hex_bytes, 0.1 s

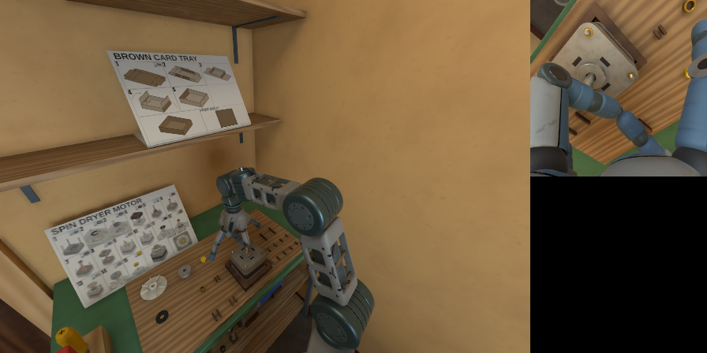R -107 572 498, 0 100 -1, -69 1 72, 2, tips 0 -11 128, 107 0 151, 0 10 127, -112 0 148. Base. Camera 729, 0 50 87, 100 0 0

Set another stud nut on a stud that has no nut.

83B80F8727F97F0718FFF800800800800800800800800800800800800800800800
